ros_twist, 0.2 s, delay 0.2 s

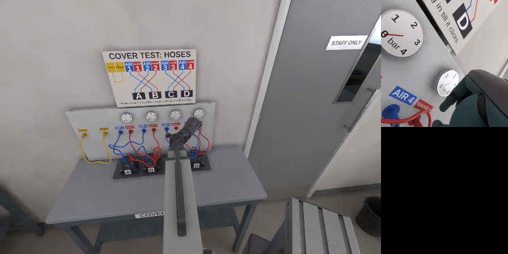R 321 -661 1124, -4 -75 -66, -3 -66 75, 3, tips 15 32 122, 16 63 122, 7 36 86, -8 31 78, -19 32 71. Base. Head -64 35. Camera -9 90 1696, 35 -74 -58, -90 -43 0

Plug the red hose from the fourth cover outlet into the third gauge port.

twist: {linear: {x: 0.014, y: -0.006, z: -0.008}, angular: {x: -0.30, y: -0.01, z: 0.17}}
gripper: {position: 0.007}
thumb: {thumb_x: 0.000, thumb_y: 0.000, thumb_z: 0.000}
index: {index_x: 0.000, index_y: 0.000, index_z: 0.000}
middle: {middle_x: 0.000, middle_y: 0.000, middle_z: 0.006}
ring: {ring_x: 0.000, ring_y: 0.000, ring_z: 0.000}
little: {little_x: 0.000, little_y: 0.000, little_z: 0.000}
cmd_vel: {linear: {x: 0.000, y: 0.000}, angular: {z: 0.00}}
head: {pan: 0.00, tilt: 0.00}
